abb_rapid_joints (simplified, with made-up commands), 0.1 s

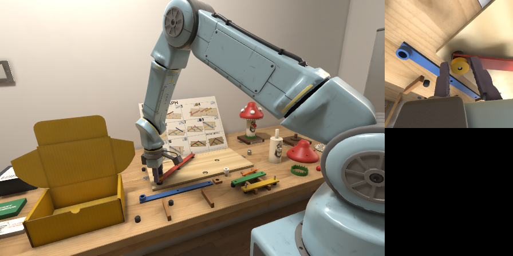R joints 61 51 0 100 -9 34 -39, 317 -464 44, 0 0 -100, -50 -87 0, 33. Torso joints 510. Base. Camera 377 144 403, -30 -91 -29, -94 33 -5
MoveAbsJ [61.2,50.5,0.3,100.3,-9.1,33.6,-39.0], v10, fine, tool0;
g_MoveTo 32.7;
Set_torso [510.4];
Set_base [0.0,0.0,0.0];

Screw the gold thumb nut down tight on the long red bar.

MoveAbsJ [66.5,50.3,7.0,101.5,-19.6,33.2,-59.1], v300, fine, tool0;
